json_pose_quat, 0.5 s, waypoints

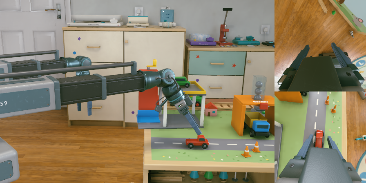R 793 -402 578, 40 -40 -83, -71 -70 0, 52. L 654 167 536, 0 0 -100, 0 -100 0, 80. Camera -105 -1014 1012, 66 70 -26, 73 -69 1
{"right": {"position": [0.793, -0.402, 0.578], "rotation": [0.114, 0.882, -0.368, 0.272], "gripper": 0.052}, "left": {"position": [0.654, 0.167, 0.536], "rotation": [0.000, -1.000, 0.000, 0.001], "gripper": 0.080}}

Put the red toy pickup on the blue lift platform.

{"right": {"position": [0.798, -0.401, 0.522], "rotation": [0.113, 0.884, -0.364, 0.272]}, "left": {"position": [0.654, 0.167, 0.480]}}
